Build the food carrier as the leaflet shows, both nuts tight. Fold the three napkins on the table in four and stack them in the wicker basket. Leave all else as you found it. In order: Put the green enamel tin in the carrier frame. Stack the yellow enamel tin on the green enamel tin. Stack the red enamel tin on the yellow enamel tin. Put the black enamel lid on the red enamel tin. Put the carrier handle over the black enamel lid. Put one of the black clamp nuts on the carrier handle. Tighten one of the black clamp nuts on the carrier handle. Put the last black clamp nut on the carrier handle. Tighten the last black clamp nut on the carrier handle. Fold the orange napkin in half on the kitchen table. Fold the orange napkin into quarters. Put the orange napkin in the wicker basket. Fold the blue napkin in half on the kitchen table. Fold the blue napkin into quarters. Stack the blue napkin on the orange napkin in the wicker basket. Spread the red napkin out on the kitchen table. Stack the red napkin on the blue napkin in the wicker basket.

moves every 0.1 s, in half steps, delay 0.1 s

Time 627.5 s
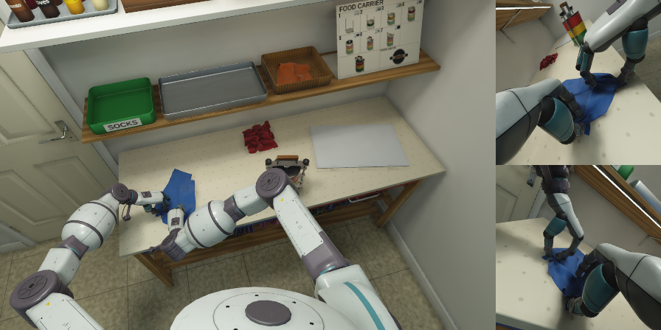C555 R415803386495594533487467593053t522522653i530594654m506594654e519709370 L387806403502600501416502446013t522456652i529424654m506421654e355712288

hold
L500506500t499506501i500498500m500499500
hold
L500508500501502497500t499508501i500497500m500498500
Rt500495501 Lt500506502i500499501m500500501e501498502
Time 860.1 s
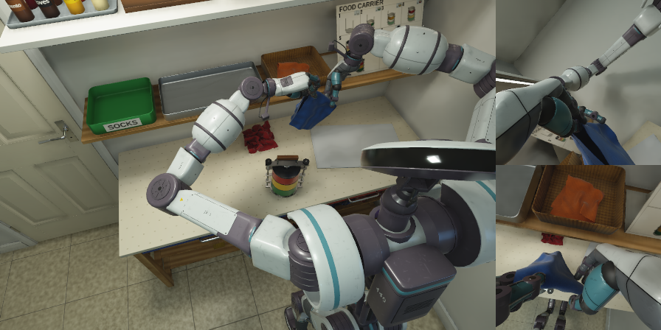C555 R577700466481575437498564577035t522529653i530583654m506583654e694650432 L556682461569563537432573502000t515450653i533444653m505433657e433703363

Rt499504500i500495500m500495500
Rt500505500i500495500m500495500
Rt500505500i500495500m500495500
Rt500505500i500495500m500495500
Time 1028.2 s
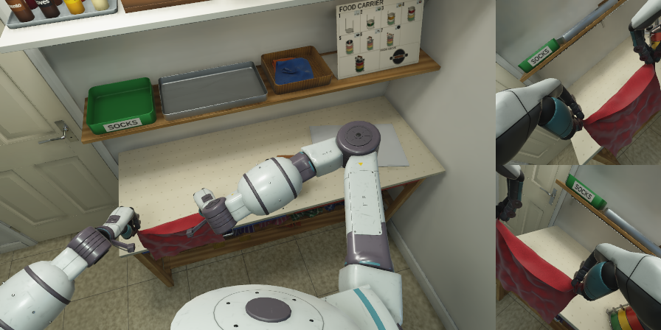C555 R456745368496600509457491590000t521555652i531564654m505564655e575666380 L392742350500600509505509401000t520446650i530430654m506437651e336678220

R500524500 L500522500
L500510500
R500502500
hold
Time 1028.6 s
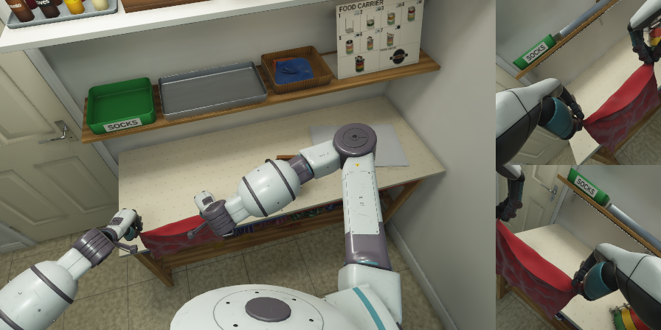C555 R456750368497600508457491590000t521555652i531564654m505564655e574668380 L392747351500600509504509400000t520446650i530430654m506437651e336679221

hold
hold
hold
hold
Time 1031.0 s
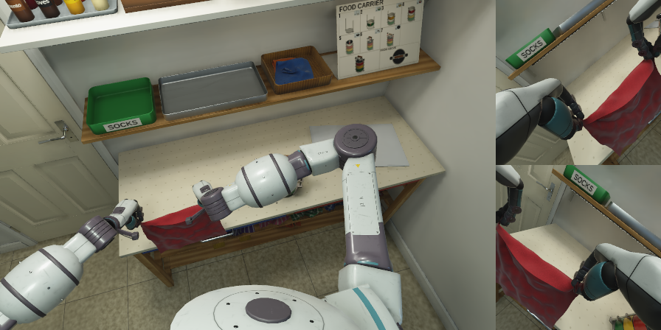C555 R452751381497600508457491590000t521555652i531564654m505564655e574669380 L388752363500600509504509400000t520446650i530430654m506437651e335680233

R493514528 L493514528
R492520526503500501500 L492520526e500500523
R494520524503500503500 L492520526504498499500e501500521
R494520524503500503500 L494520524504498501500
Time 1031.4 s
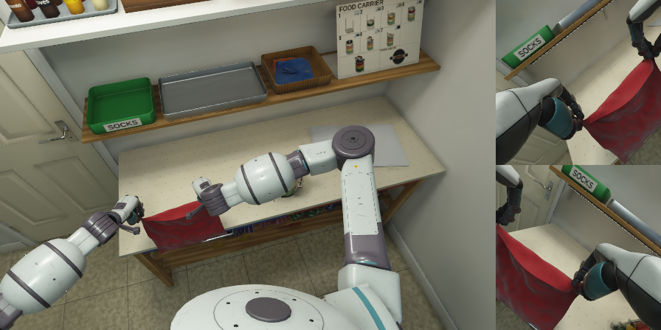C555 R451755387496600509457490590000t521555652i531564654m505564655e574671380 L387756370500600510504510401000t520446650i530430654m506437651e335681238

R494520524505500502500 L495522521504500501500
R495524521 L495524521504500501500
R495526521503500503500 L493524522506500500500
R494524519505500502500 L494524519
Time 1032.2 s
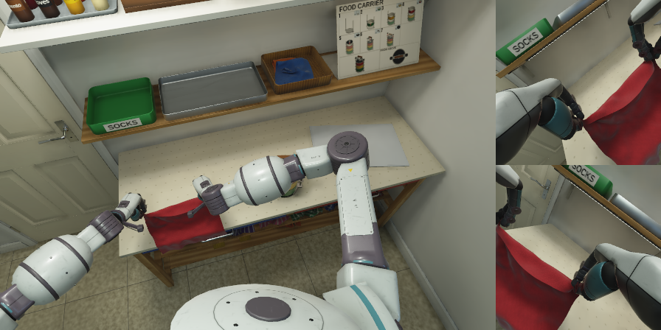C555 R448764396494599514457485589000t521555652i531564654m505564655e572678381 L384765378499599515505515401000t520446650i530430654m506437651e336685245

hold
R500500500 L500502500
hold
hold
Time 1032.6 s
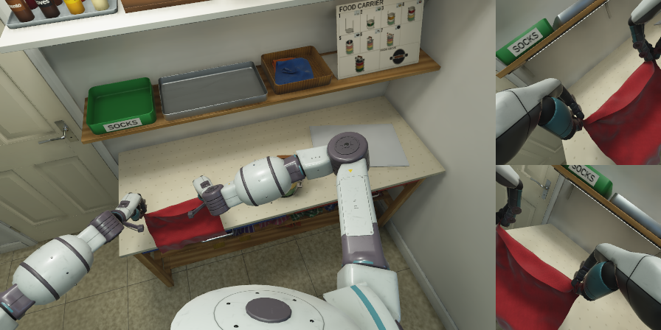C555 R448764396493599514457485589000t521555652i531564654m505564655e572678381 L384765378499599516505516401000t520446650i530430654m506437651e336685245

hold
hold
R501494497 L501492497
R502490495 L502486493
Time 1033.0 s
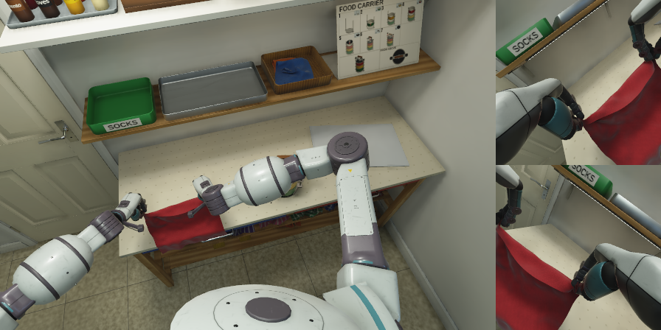C555 R448764396493599514457485589000t521555652i531564654m505564655e572678381 L384765379499599516505516401000t520446650i530430654m506437651e336685245

R502482493 L501476491498500501500
R502480489497500499500 L502472489
R504476488 L503468490497500499500
R504476488497500499500e502478499 L502470489496500499500
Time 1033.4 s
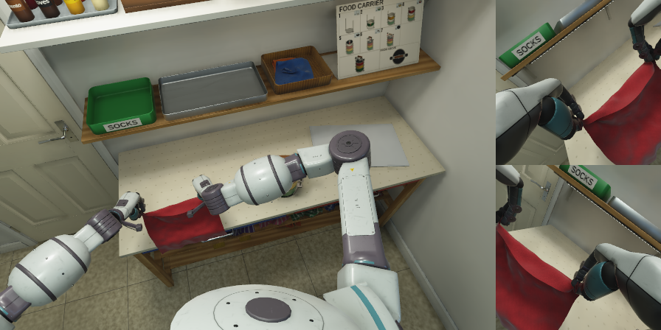C555 R448761394494599513457485589000t521555652i531564654m505564655e573676381 L385760377499599515505515401000t520446650i530430654m506437651e336683243

R502476489497500499500 L504470488
R502476489497500499500 L504468488
R504478488497500497500 L502470487497500499500
R502476489497500499500 L504468488
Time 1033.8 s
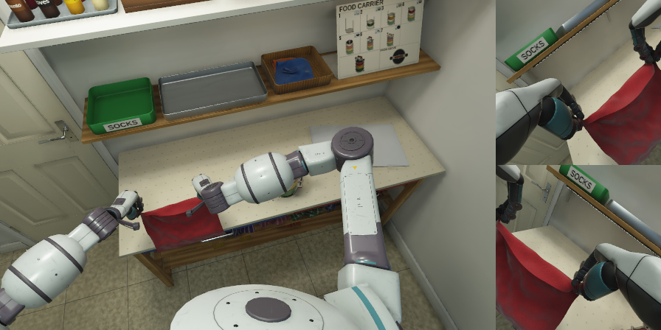C555 R449756391495599512457487589000t521555652i531564654m505564655e574672380 L385753374499599513505513401000t520446650i530430654m506437651e336681240

R502476487497500499500 L504468488498500501500
R503478486 L503470486496500501500e498484490
R504476488 L503470486
R504478488e502480499 L504470488
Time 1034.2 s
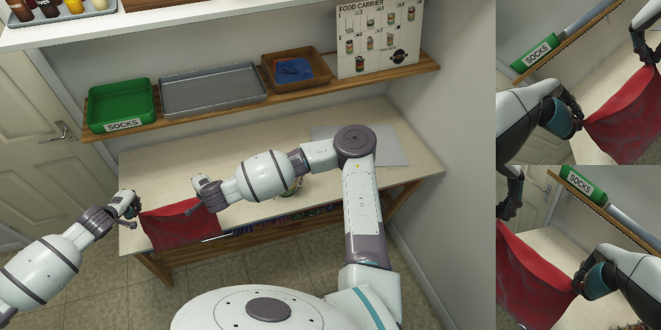C555 R450750389495599510457489589000t521555652i531564654m505564655e574670380 L386746371499599511505511401000t520446650i530430654m506437651e335679237

R504482488497500499500 L503476490
R501486491 L502482493
hold
L499498498
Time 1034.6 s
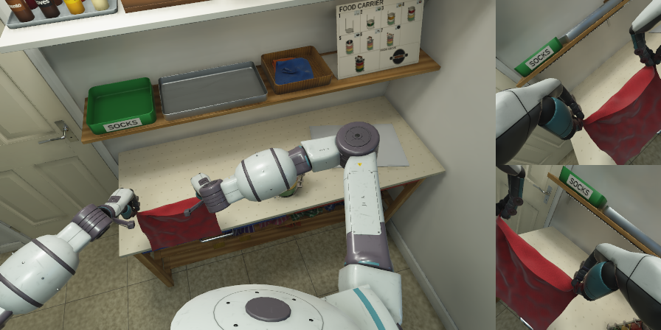C555 R451747386496599509457490590000t521555652i531564654m505564655e575666380 L387742369499599511505511401000t520446650i530430654m506437651e335678235

hold
hold
hold
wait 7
R501500496 L501502496
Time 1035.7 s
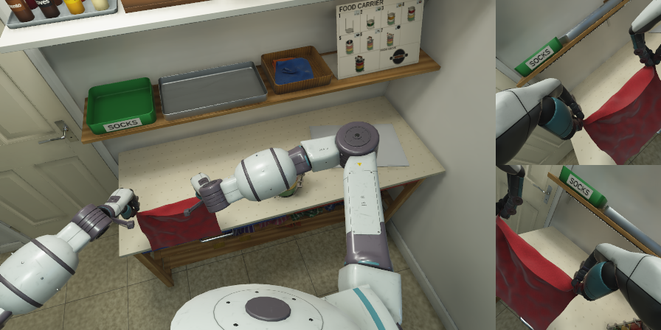C555 R451747386496599509457490590000t521555652i531564654m505564655e575666380 L387742369499599511505511401000t520446650i530430654m506437651e335678235

R499500492 L499504492
R497500486 L499506485
R496500484 L498508482
R498500484 L498512482
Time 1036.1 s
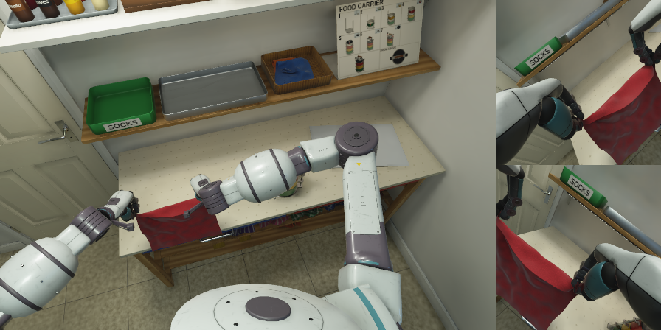C555 R451747385496599509457490590000t521555652i531564654m505564655e574666380 L387742367499599511505511401000t520446650i530430654m506437651e335678233

R499502485 L497516486
R498504490 L499520492
R499506496 L499522498
R500506500 L501518502
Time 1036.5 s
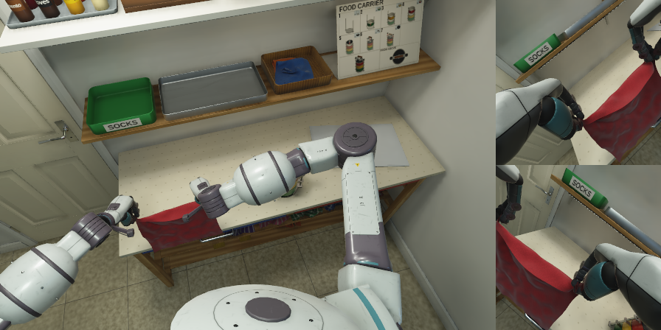C555 R450747382496599509457490590000t521555652i531564654m505564655e573667380 L386746364499599511505511401000t520446650i530430654m506437651e335679231

L501512502
L500506500
hold
hold
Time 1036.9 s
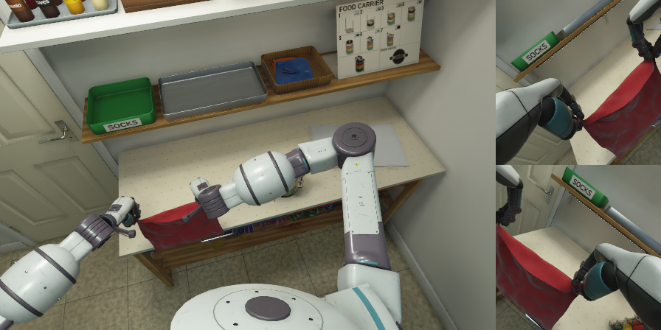C555 R450748382496599509457490590000t521555652i531564654m505564655e573668380 L386749365499599511505511401000t520446650i530430654m506437651e335679231

hold
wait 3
R498502507 L498500507
R495502517 L495502517
R492504526e497498499 L493506528
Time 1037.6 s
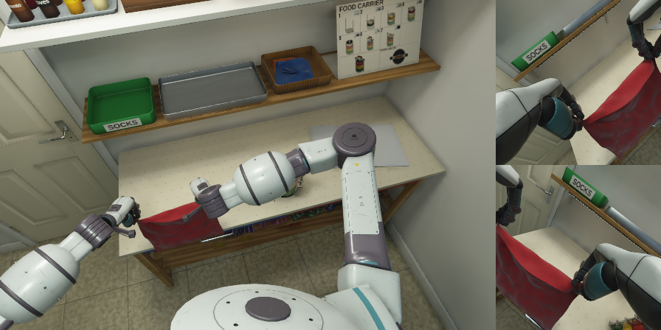C555 R450748382496599509457490590000t521555652i531564654m505564655e573668380 L386748365499599511505511401000t520446650i530430654m506437651e335679232

R491508533e496498499 L491508535
R489510536501500502500e496502501 L491512535
R493516532503500501500 L491518533
R492518531 L492518531503500501500
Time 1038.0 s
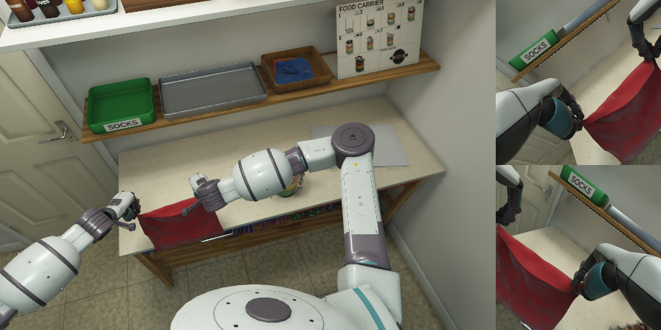C555 R448750389496599509457490590000t521555652i531564654m505564655e572668380 L384750371499599511505511401000t520446650i530430654m506437651e335680237

R493522528503500503500 L493520528504500501500e502500523
R494528525503500503500 L492528524504500501500
R495530523505500502500 L494528524504500501500
R495532523 L493532522504500501500
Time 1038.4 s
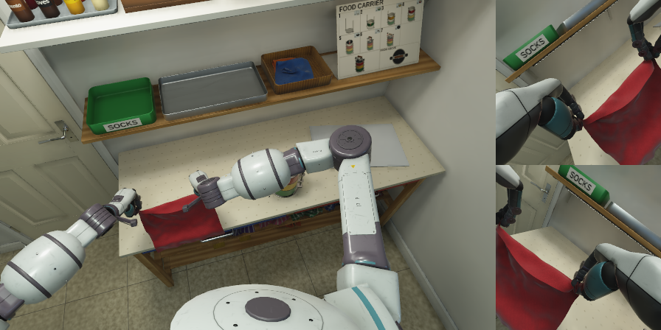C555 R446754395495599511457488589000t521555652i531564654m505564655e572671381 L383755378499599513505513401000t520446650i530430654m506437651e336681243

R493532522503500503500 L495532521506500500500
R493532522505500502500e494518500 L495532521
R495534517e492516501 L495534517504500499500
R497532514503500503500e494520500 L497534514504500501500
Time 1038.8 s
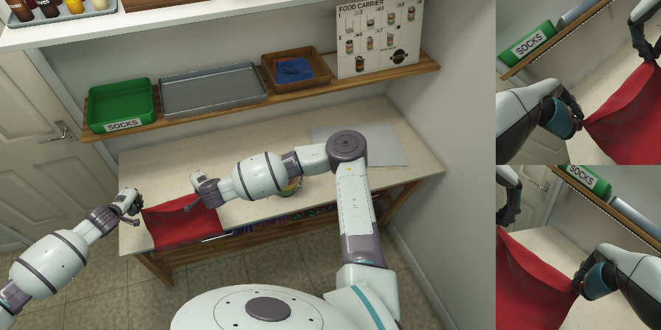C555 R445760399494599513457485589000t521555652i531564654m505564655e570676381 L381761382499599515505515401000t520446650i530430654m506437651e336683247

R499540509503500503500 L499540509504500501500
R498538507 L499536509
R498536505503500501500 L498536505
R499538503 L499538503
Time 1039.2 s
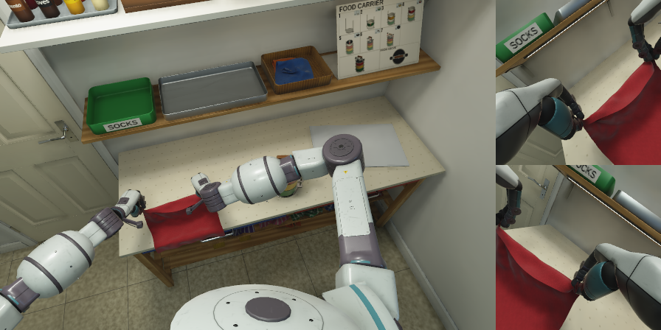C555 R445768402492598516457483589000t521555652i531564654m505564655e569681381 L381768385499598518505518402000t520446650i530430654m506437651e337687249

R501536497e494520500 L501538497
R505530485500500500500e496512499 L503530486
R508522474497500499500 L506522475498500501500
R509516467 L507514468
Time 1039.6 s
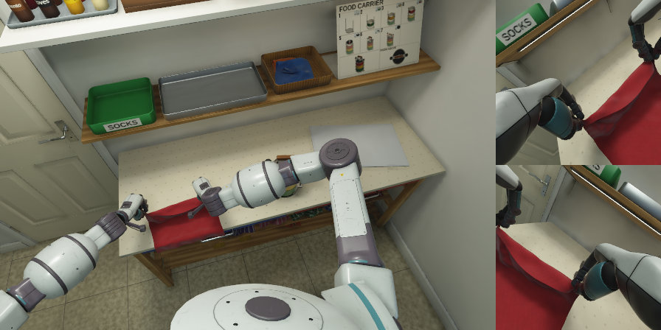C555 R445776402492598516457482589000t521555652i531564654m505564655e568686381 L381777384499598518505518402000t520446650i530430654m506437651e337690250

R509514467497500499500 L511514464496500499500
R509514467497500497500 L511514464e496492484
R509514465495500498500 L509514467496500499500e496492484
R509516465 L509516467
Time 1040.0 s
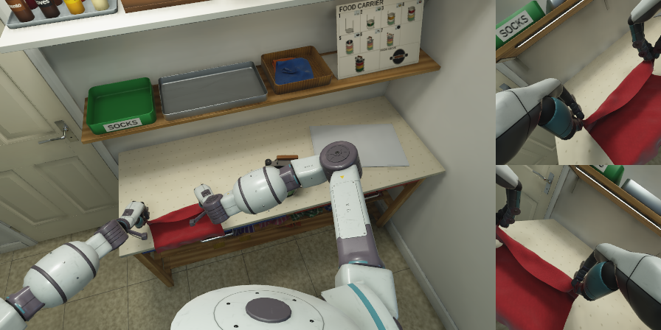C555 R446779396493599515457484589000t521555652i531564654m505564655e569688381 L383780378499599516505516401000t520446650i530430654m506437651e337689246

R509516467497500499500e499506498 L509518467496500499500
R509518467497500497500e497506499 L509518467
R508518469e497508499 L509518467496500499500
R507524468497500499500e499516498 L509522467
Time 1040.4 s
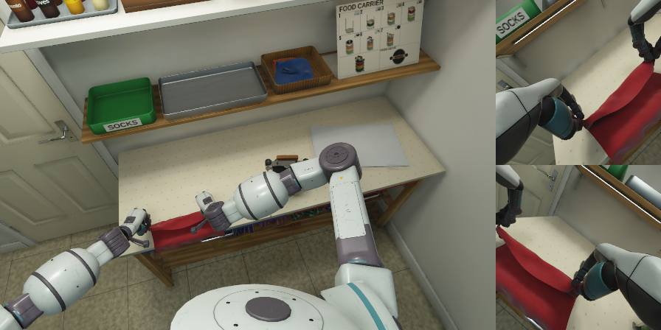C555 R449783388494599512457487589000t521555652i531564654m505564655e569690380 L385783370499599514505514401000t520446650i530430654m506437651e336689243

R508522469497500499500e499514498 L509520471497500499500
R509522471497500497500e499514498 L507524472496500499500
R507524472497500497500e497516499 L507526472
R506526475497500499500e497518499 L508526474
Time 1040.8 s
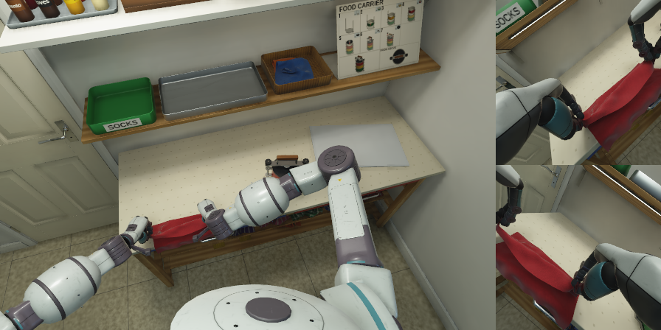C555 R450787382495599510457489590000t521555652i531564654m505564655e569694380 L387788364500599511505511401000t520446650i530430654m506437651e336690240

R506528476497500499500e499520498 L506526476498500501500
R506524481e499516498 L506524481
R503518486498500501500e499510498 L504516488498500501500
L502510493
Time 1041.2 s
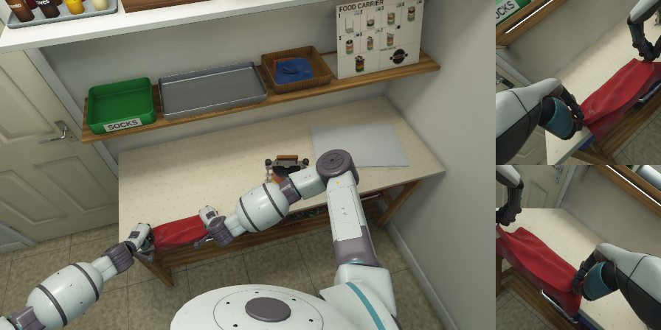C555 R452793376496600509457491590000t521555652i531564654m505564655e568698379 L388794358499600510505510401000t520446650i530430654m506437651e336691238

hold
hold
hold
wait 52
R501504497 L499504498
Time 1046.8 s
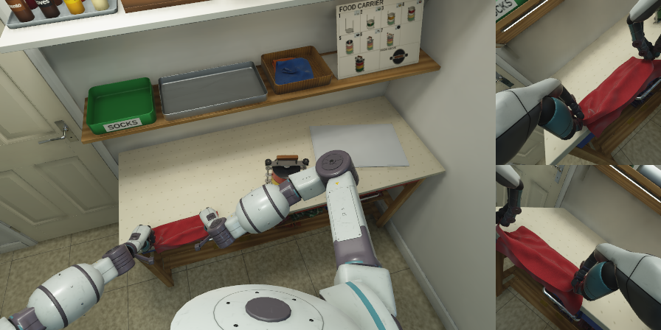C555 R452794375496600508457491590000t521555652i531564654m505564655e568698379 L388795357499600509505509401000t520446650i530430654m506437651e336692238

R501510496 L501510497
R502516495 L502516495
R502520495 L502520495
R501522496 L501522497
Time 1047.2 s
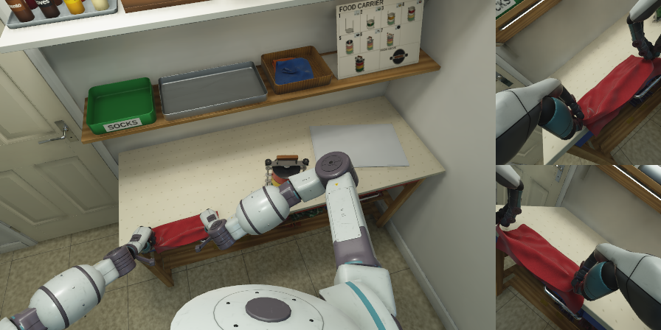C555 R453797374496600508457491590000t521555652i531564654m505564655e568700379 L389798357499600509505509401000t520446650i530430654m506437651e336693238

R499524498 L501522497
R500522500 L500522500
R501522502e493508498 L499520503
R499518503 L499518503
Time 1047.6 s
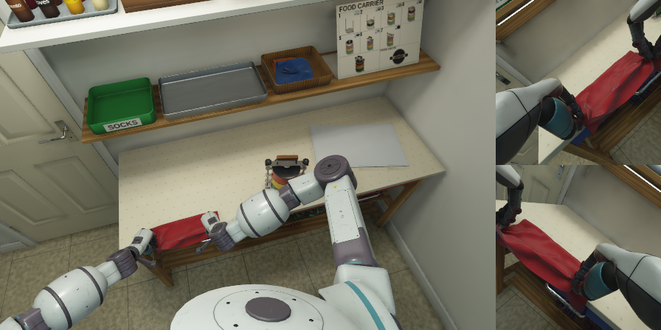C555 R453802374496600508457491590000t521555652i531564654m505564655e568703378 L389802357499600509505509401000t520446650i530430654m506437651e337695240

R499512503 L501514502
R500508500
hold
hold
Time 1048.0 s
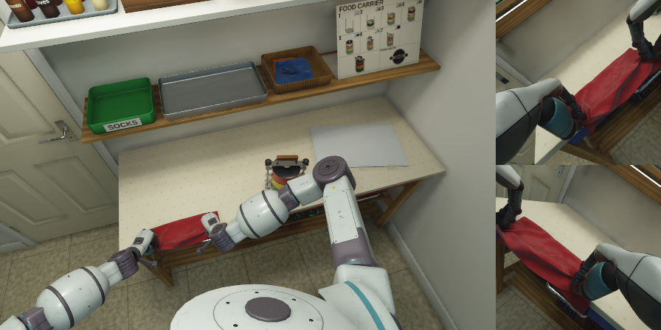C555 R452804374496600508457491590000t520555652i531564654m505564654e567704378 L389805357499600509505509401000t520446650i530430654m506437651e337696241

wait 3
R504500499 L499500496
R505500496 L500500494
R508500493 L502500489
R509500488 L503500486
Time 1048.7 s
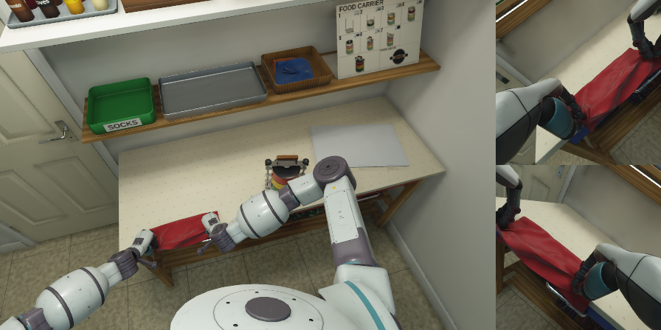C555 R453804374496600508457491590000t520555652i531564654m505564654e567704378 L389805356499600509505509401000t520446650i530430654m506437651e337696240

R509502488 L503502484
R509502490 L503502484
R508500493 L501502485
R507500495 L500500489
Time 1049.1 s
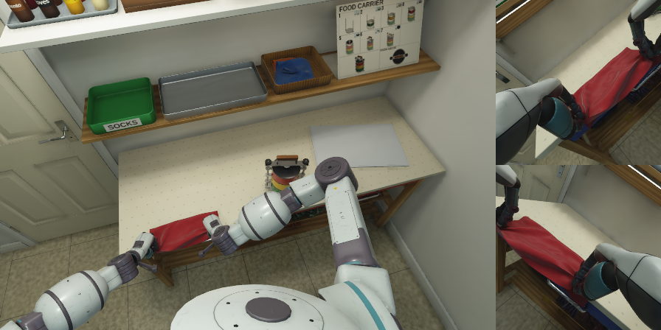C555 R455804372496600508457491590000t520555652i531564654m505564654e569705378 L389805353499600509505509401000t520446650i530430654m506437651e337696238

R503500497
L502500499
R500500500
hold
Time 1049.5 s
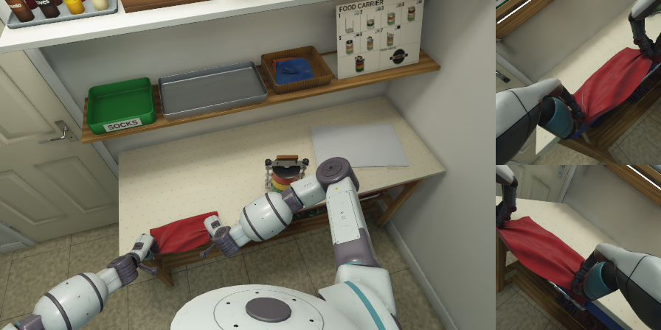C555 R456804371496600508457491590000t520555652i531564654m505564654e569705377 L390805352499600509505509401000t520446650i530430654m506437651e337695237

hold
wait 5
Rt504522490
Rt503511495i498495497m501499498 Lt503493497i499509496m500495501
Rt501489500i499510501m501512500 Lt502513502i500494500m500488502
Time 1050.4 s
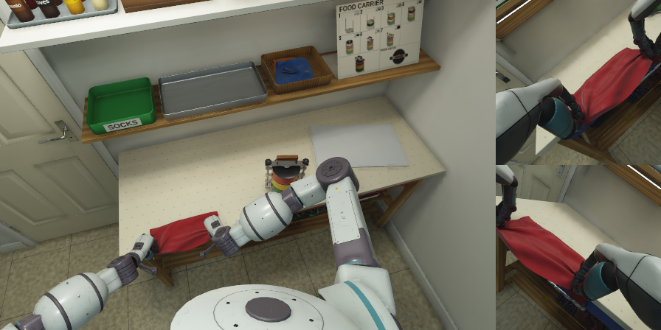C555 R456804371496600508457491590000t521555652i531565654m505564654e570705377 L390805352499600509505509401000t520446650i530430654m506437651e337695237

Rt501477501i500521500m501518500 Lt502522503i500484500m500475503
Rt502477502i500519501m500524501 Lt502528503i500481500m500478502
Rt500479501i499517500m500515500 Lm500485501
Ri499507500m500508500 Lt499509500i500494500
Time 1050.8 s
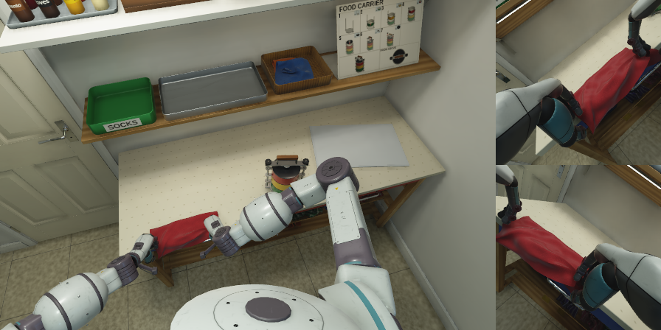C555 R456804371496600508457491590023t522538653i531581655m506581654e570705377 L390805352499600509505509401028t522465653i530417654m506416654e337695237

Lt499501500
Rt500498500 Li500501500
Lt500499500
Li500501500
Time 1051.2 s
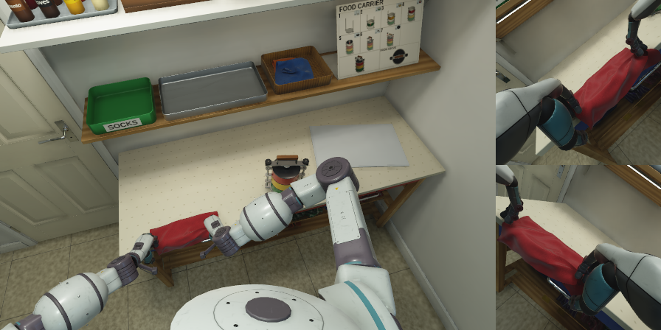C555 R456804371496600508457491590041t521527653i530588655m506588654e570705377 L390805352499600509505509401042t521473653i530411654m506411654e337695237

R500496500 L500496500
R500490500 L500490500
R500480500e499482504 L500480500
R500470500e500476506 L500470500
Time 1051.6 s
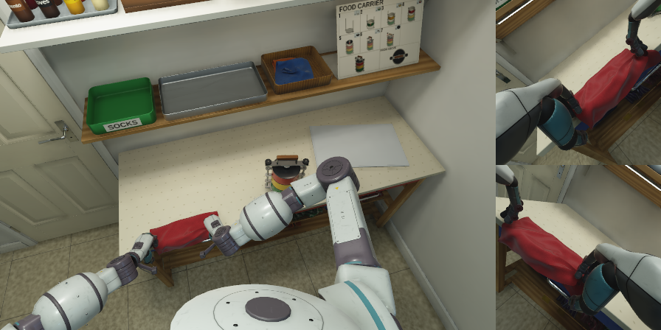C555 R456803371496600508457491590041t521527653i530588655m506588654e570705378 L390803352499600509505509401041t521473653i530412654m506411654e337695236

R500454500e503468508 L500456500
R500448500e506468506 L499450498
R500462500 L499462498
L500486500
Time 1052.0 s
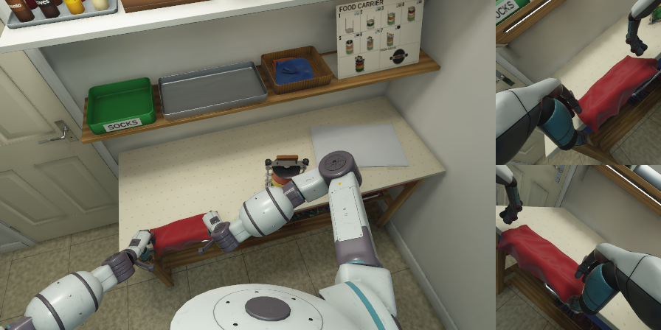C555 R456793371496600508457491590041t521527653i530588655m506588654e571699379 L389794352499600509505509401041t521473653i530412654m506411654e336692233

hold
hold
hold
hold
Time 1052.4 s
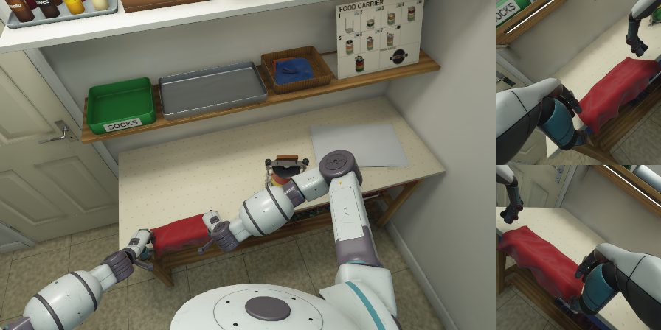C555 R456793371496600508457491590041t521527653i530588655m506588654e571698379 L390794352499600509505509401041t521473653i530412654m506411654e336691233

hold
hold
hold
hold
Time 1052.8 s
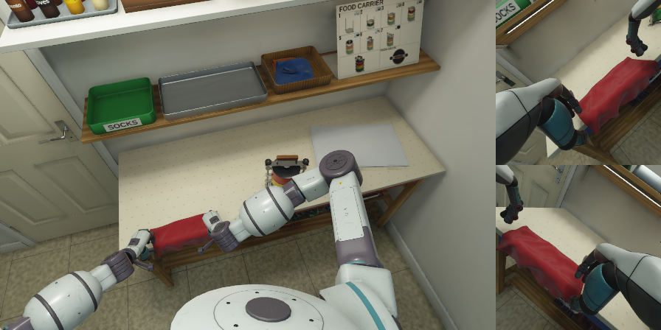C555 R456793371496600508457491590041t521527653i530588655m506588654e571698379 L390793352499600509505509401041t521473653i530412654m506411654e336691233

hold
hold
hold
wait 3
R495500504 L504500505502500499500
